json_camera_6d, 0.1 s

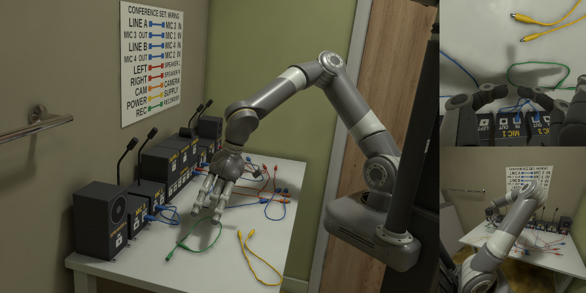R -11 178 1112, -26 93 26, -26 19 -95, 16, tips 0 -21 158, 30 124 157, 0 18 160, -30 124 157. Camera 574, 7 -95 -30
{"arm": {"position": [-0.011, 0.178, 1.112], "rotation": [0.929, 0.315, -0.196, -0.263, 0.186, -0.947], "gripper": 0.016, "thumb": [0.000, -0.021, 0.158], "index": [0.030, 0.124, 0.157], "middle": [0.000, 0.018, 0.160], "ring": [-0.030, 0.124, 0.157]}}

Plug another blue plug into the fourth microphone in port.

{"arm": {"position": [-0.011, 0.175, 1.111], "rotation": [0.929, 0.315, -0.196, -0.263, 0.186, -0.947], "gripper": 0.016, "thumb": [0.000, -0.021, 0.158], "index": [0.030, 0.125, 0.157], "middle": [0.000, 0.019, 0.160], "ring": [-0.030, 0.124, 0.157]}}
